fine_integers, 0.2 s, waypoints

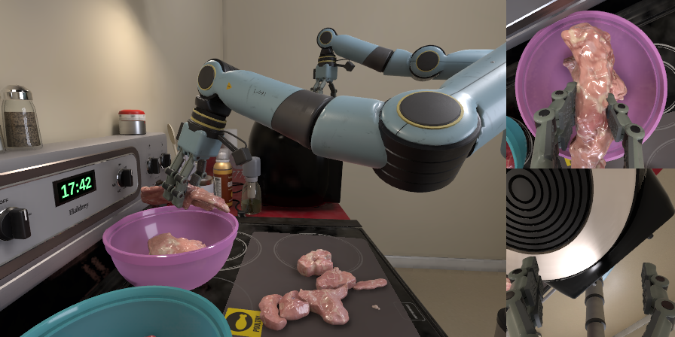R 620 5 1267, 0 0 -100, 0 -100 0, 104. L 495 641 1078, 30 23 -93, 33 -93 -12, 28. Camera 10 876 1235, 74 -64 -19, -65 -76 1
62020,508,126693,31412,15,4,10400,49474,64121,107788,-28795,-4648,-4984,2820

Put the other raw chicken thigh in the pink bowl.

61967,478,126706,31413,11,-8,10400,50171,65491,103918,-28611,-4580,-5044,2378
